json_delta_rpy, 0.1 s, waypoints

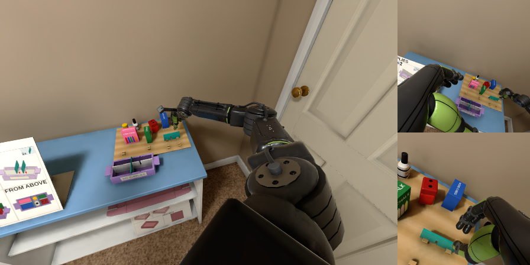R 592 -486 867, 15 11 -98, 82 -57 6, 18, tips 15 30 124, 24 63 125, 7 64 126, -10 40 66, -21 39 60. L 440 81 1376, -12 -77 -62, -99 7 11, 96, tips 15 12 123, 21 -106 124, 4 -106 125, -13 -107 122, -28 -104 102. Base. Head -50 43. Camera 76 -65 1418, 47 -57 -68, -77 -64 0

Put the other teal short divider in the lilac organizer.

{"right": {"position": {"x": 2.0, "y": 2.5, "z": -24.7}, "thumb": {"thumb_x": 0.0, "thumb_y": 0.1, "thumb_z": 0.0}, "index": {"index_x": 0.9, "index_y": 0.6, "index_z": 0.0}, "middle": {"middle_x": 0.1, "middle_y": 0.8, "middle_z": 0.2}, "ring": {"ring_x": 0.0, "ring_y": 0.0, "ring_z": 0.1}, "little": {"little_x": -0.5, "little_y": 0.0, "little_z": 0.1}}, "left": {"position": {"x": 0.3, "y": 0.4, "z": -0.2}, "rotation": {"roll": -0.1, "pitch": 0.0, "yaw": 0.0}}, "base": {"forward": 0.3, "left": 0.4, "turn_left": 0.0}, "head": {"pan": -0.4, "tilt": -0.2}}
